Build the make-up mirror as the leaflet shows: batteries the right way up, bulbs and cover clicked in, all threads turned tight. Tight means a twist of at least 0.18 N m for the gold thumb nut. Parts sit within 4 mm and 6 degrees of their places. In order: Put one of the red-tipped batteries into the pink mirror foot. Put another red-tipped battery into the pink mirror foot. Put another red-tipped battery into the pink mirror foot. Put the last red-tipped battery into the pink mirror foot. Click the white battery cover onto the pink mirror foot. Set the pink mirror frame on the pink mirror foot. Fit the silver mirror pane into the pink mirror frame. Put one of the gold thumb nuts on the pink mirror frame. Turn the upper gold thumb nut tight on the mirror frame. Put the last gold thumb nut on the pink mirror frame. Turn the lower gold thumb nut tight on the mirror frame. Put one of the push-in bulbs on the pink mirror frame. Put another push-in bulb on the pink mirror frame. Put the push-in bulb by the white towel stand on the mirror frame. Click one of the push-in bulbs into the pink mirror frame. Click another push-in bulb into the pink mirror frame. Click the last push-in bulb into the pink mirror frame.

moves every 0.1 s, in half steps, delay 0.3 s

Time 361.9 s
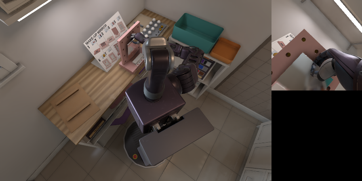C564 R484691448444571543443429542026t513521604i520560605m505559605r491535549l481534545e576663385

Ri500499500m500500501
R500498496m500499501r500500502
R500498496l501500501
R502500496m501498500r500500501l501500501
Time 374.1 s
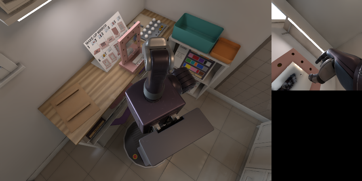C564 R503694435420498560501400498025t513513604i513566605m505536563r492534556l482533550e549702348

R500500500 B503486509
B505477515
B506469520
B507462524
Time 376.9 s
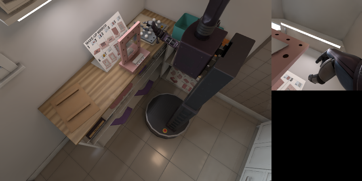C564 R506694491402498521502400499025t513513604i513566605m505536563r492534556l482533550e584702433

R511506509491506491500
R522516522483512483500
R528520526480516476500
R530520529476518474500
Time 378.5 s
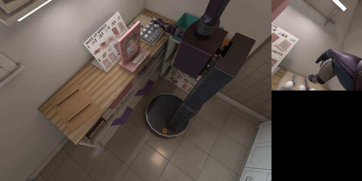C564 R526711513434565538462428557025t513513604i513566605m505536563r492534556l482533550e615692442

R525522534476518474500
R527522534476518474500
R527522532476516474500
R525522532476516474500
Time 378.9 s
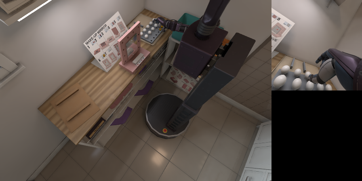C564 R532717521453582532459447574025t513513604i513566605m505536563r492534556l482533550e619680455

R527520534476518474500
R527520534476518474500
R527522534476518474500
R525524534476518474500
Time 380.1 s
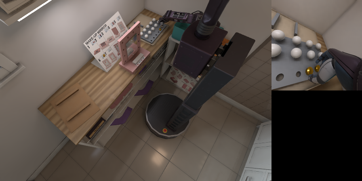C564 R548737538500600500474500597025t513513604i513566605m505536563r492534556l482533550e601670471

R500512498
R500526498502498500500t500507500i500494500
R500532498t500513500i500488500
R500526498t500509500i500490500
R500514498t500508498i501492498m500500499r500500499l501500499
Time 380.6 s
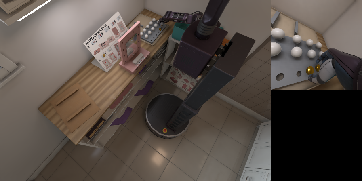C564 R548739538500600500474500597025t513514604i512566605m505536563r492534556l482533550e600672471

Rt502517494i503483494m500500498r500500497l501500498
Rt503527489i505474489m500500497
Rt503528489i504473488m500500497l500500498
Rm500500497r500500498l500500498
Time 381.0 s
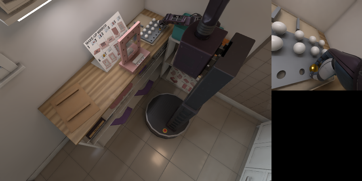C564 R548743538500600500473500596012t513522604i513557605m505536562r492534555l482533550e598673470

Rm500500497r500500498
Rr500500498l501500498
Rm500500497r500500498
R498500498
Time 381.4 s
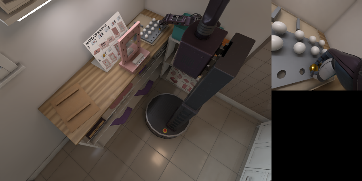C564 R548743538500600501473499596009t513524604i515556605m505536558r492534552l482533547e598673470

R498484498t505527489m500500498r500500498l500500498
R500464498
R502442496t506527489m500501498r500501498e531468515
R509430491
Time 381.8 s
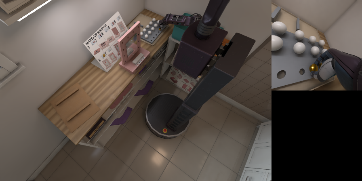C564 R548743538500600500473500596009t511524604i515555605m505536555r492533550l483533545e598673470

R528442476
R545462464
R545482464
R532494473t506527489r500501499l500501499
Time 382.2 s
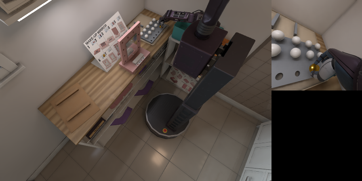C564 R549731537500600501473499596010t512524604i515555605m505537553r492534548l482533544e608666472

R517500483
hold
hold
Ri502474489r499501499l500501500
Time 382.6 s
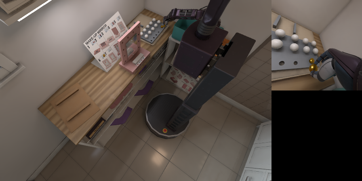C564 R558728530500600501473499596010t513524604i515555605m505537553r492535548l482534543e617660471

R498498498 B500501500
B499508499
B497520498
B495534497
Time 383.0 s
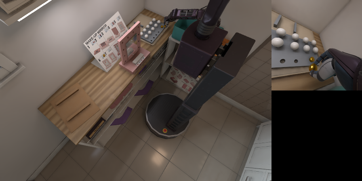C564 R558728530500600500473500596010t515524604i514555605m505537553r492536547l482535543e617660471

B494546496
B493554496
Rt500526489 B493558495
B492559495
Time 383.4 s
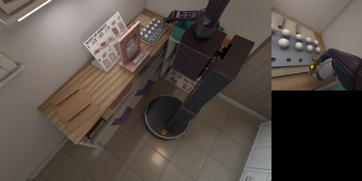C564 R554728521500600500474500596009t517524604i512556605m505537553r491536547l482535543e611660459

B493555495
B494549496
Rt499526489 B495538497
B496524498
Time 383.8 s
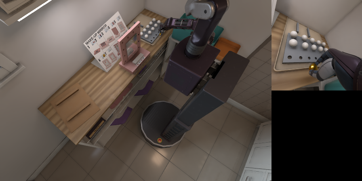C564 R543728500500600500475500597009t517524604i512556605m505537553r491536547l482535543e600660437

hold
hold
hold
hold
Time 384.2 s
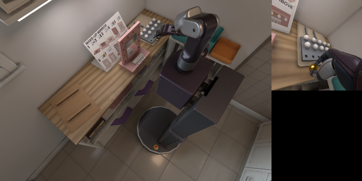C564 R537727487500600501476499597009t515525604i512556605m505537553r491536547l482535543e594660427

hold
hold
hold
hold
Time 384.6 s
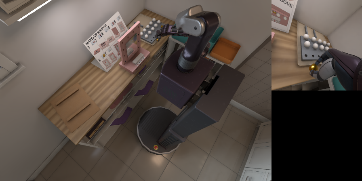C564 R537728488500600500476500597009t515525604i512556605m505537553r491536547l482535543e594660427

hold
R498498498500498500500t500526489i505473488
R494496496498494498500
R493494493496488496500
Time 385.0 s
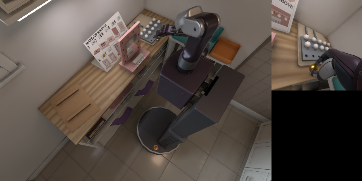C564 R537728488500600500476500597009t515525604i512556605m505537553r491536547l482535543e594660427

R489494493496482496500
R487492491495476494500
R485490489495470492500
R481488486493464489500
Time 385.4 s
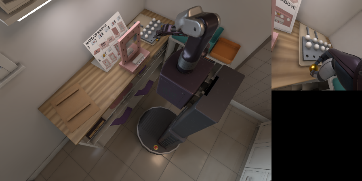C564 R536727487502600499470502595009t512525604i513556605m505537553r491536547l482535543e594659428

R479488486491458487500
R477486484491452483500e481484516
R473484482494446479500e476482518
R472482478494438473500t505526489e470484518
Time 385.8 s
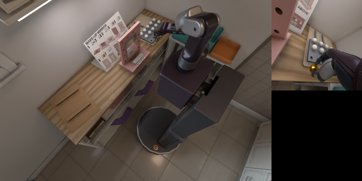C564 R533725485510599495449509585009t511525604i513556605m505537553r491536547l482535543e592657430

R468480473497426468500e462486519
R462474469503410460500e456484520
R455470460512390449500e450480522
R450464450529370440500e456480518
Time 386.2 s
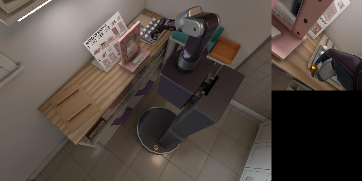C564 R528722481528596498421524556009t511525604i513556605m505537553r491536547l482535543e586654434

R450460446545366443500
R454462446554374458500t506526489
R460466447556386475500e521504494
R463466441557392489500e543510486
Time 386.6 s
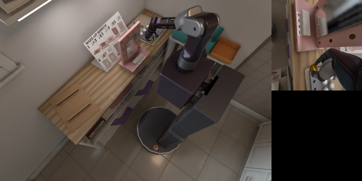C564 R519715474545577546417555489009t511525604i513556605m505537553r491536547l482535543e577650437

R461462435554398500500e552506482
R462462431550406508500e558496483
R466464427543414514500
R474468432533428517500
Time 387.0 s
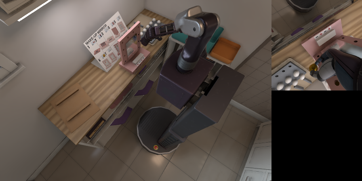C564 R509706464494541591452579461009t514525604i513556605m505537553r491536547l482535543e585651435

R479472440523440518500
R484476447517452515500
R487480457511464513500
R491486467507474509500
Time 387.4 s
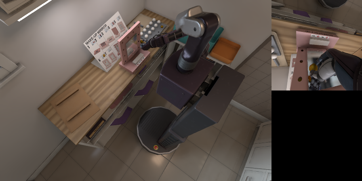C564 R500698449440512579467586461010t515525604i513556605m505537553r491536547l482535543e594648432

R494492477506482504500
R497496488
R498498496500498502500
hold
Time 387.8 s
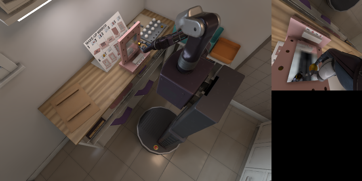C564 R497694440421501562470587460010t515525604i513556605m505537553r491536547l482535543e597646431

R498500500500500500500t501526489
hold
R492500505
R479498516
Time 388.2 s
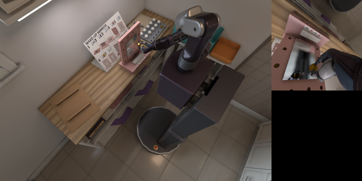C564 R497693439420500560470587460010t515525604i513556605m505537553r491536547l482535543e597646431

R466498523
R460498529
R460498529
R468498523
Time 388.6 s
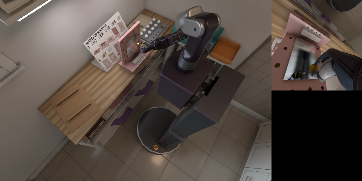C564 R494693442420500560470587460009t513525604i513556605m505537553r491536547l482535543e594647432

R479498514
R490498505
hold
hold
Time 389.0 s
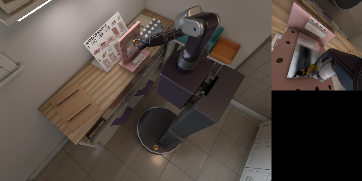C564 R487693447420500560470587460009t513525604i513556605m505537553r491536547l482535543e589649434

R496498500498500498500
R494498502498498496500
R492498503
R492498503494500503500t504526489
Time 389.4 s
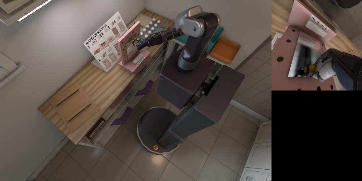C564 R486693448420500560470587460009t513525604i513556605m505537553r491536547l482535543e588649434

R494500502466500525500
R496500500436500549500
R500502496421500560500
R500502496417500561500
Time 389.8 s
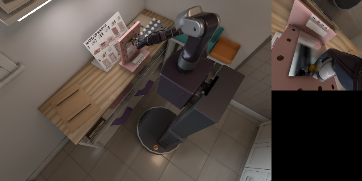C564 R484693449420502559469584455009t513525604i513556605m505537553r491536547l482535543e588649434

R502502498417500561500t504527488i504475489e511574459
R500500500417500563500
R498500500417502563500
R498500500417502563500
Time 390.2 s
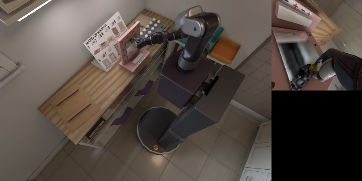C564 R485693449419502559444528422010t513524604i513555605m505537553r491536547l482535543e593662427

R500500498419502564500
R500500498419502562500
R498502498417500563500e461562457
R498500498419502564500
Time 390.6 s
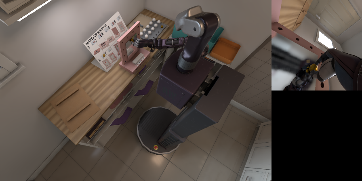C564 R485693449419500559448454428009t514525604i512556605m505537553r491536547l482535543e589677419

R498500498419502562500
R498500498419502562500
R498500498419502562500
R498500498419500562500e469538443
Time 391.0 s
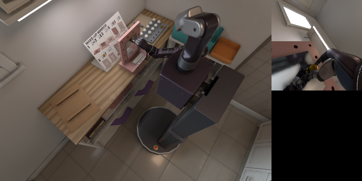C564 R485693449420499559482405474009t514525604i512555605m505537553r491536547l482535543e581690408

R500500498419500562500
R500500498425502556500
R500500498453502534500
R498500498481502512500
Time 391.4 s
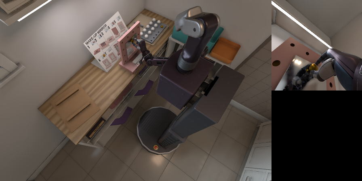C564 R485693449420499560526409533009t514524604i512555605m505537553r491536547l482535543e574698396

R498500500498500502500
Rt502527488i505474489
hold
Rt501521492i504480493
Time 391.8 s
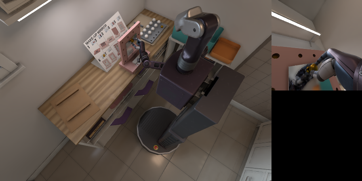C564 R485694449421500561544431557009t514524604i512555605m505537553r491536547l482535543e571701390

R500500498t500507498i501493498
Rt500499500i499501500
R498498498500500500500t500497500i498503500
Rt500496500i499504500
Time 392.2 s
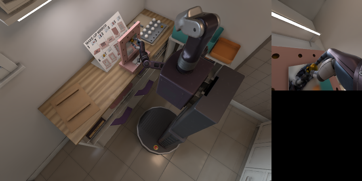C564 R485694449420499561544430557010t514524604i514556605m505537553r491536547l482535543e571701391

Ri500503500
Ri501500500
R500500498t500498500i501500500m500499504r500500501l500500502
Rt499499500m500499506r500498505l501498504
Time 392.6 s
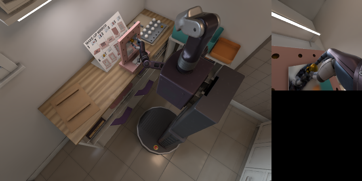C564 R485693449421499561544430557016t514520604i512560605m505537553r491536547l482535543e571701391

Rm500499506r500499504l500499503
Rm500500505r501498504l500499504
Rr500498503l500499503
R498500500506500495500r500499503
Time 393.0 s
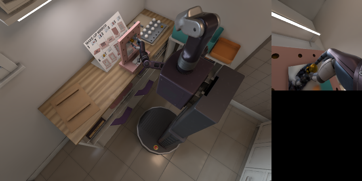C564 R485693449420499561544430557017t513518604i513560605m505536558r491534551l482534546e572701391

R496498502537500471500m500500502e513484537
R494496502569498445500l501500501
R496498502588498433500r500501501
R498500500592498431500
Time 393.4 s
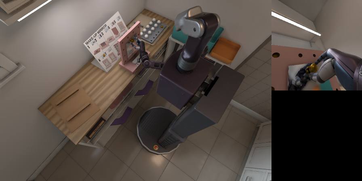C564 R484693449421500561537421549017t513518604i513560605m505536561r492533554l482533549e573700394

R498498498590498433500
R498498498590498431500r500500501
R498500498592498431500e541434564
R500500498592498431500
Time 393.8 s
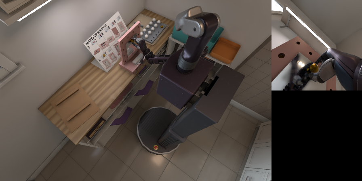C564 R484693449420500560491401488017t513518604i513560605m505536563r492534555l482533550e579691407

R500498498594500431500
R498498498592500431500
R498498498592498431500
R498498498592498431500
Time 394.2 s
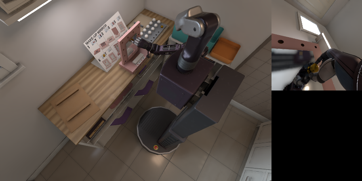C564 R484693449420500560450445433017t513518604i513560605m505536563r492534556l482533550e588677418

R498500496590498431500
R498500496590500431500
R500498498590500433500e480420545
R502498500586500435500t500504500i500496500
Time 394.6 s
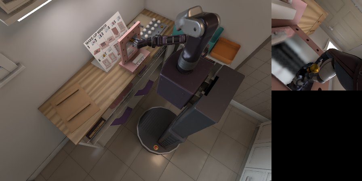C564 R484694449420500559443526422017t513518604i513560605m505536563r492534556l482533550e592663427

R502500500558500453500
hold
R500500498472502518500t500508499i501491498m500501499r500500499
R498500498432502551500t501522493i503477492m500500498r500500498l500500498
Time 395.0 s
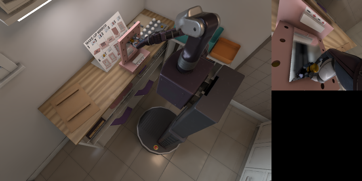C564 R484693449419500559467584456014t513521604i513558605m505536563r492534556l482533550e588650434

R498500496412500565500t504533484i506467483m500500497r500500497
R500500496408498567500t505529487i505472486m500500497
R502500498408500569500t504523491i504478491m500500497r500500498l501500498e508584452
R502500498408502571500t504518494i503483494m500500497r500500498
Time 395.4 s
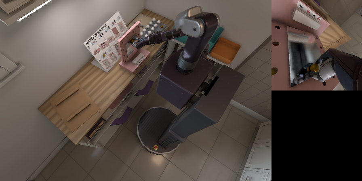C564 R484693449420500560448550430009t512524604i513554605m505536560r492534554l482533548e591657430

R500500500406502571500t503514496i502487496r500500498l501500498
R500500500408502571500t503509497i501492497m500500497r500500498l500500498
R500500500408502571500t502506498i500495498r500500498
R500500498408502569500t502504499i500496499m500500498r500500498l500500498
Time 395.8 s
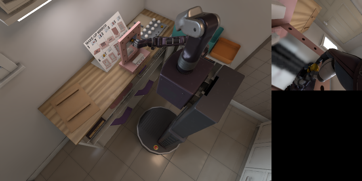C564 R484693449419501559444469424009t512524604i514555605m505536557r492533551l483533546e590673421

R500500498408502569500t502507498i501493498m500501498r500501498l500501499e458560446
R500500498408502569500t503515496i502485496m500501499
R500500498408502569500t503524492i503478492
R500500498408502569500t503525490i503478491r500501499l500501499
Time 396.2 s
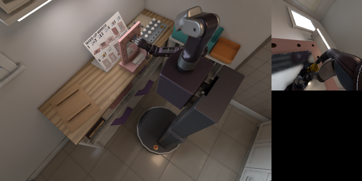C564 R484693449419501559476408468011t513523604i513555605m505537554r492533549l482533544e582688410

R500500498408502569500t504526490i504478491m500501499
R500500498412502565500t503518495i503484495m500500499e467536433
R500500498440502545500t501506499i501495499m500499500
R500500498468500523500t500499500i500501500m500499501r500499501l500499501
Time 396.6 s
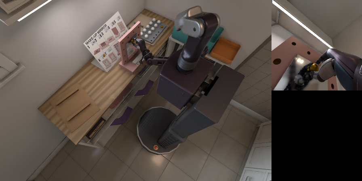C564 R484693449419500559524409533010t513523604i513554604m505538553r492535548l482535543e574698396

R500500498487500509500t500497500i499503500m500500501
hold
Ri500502500
hold
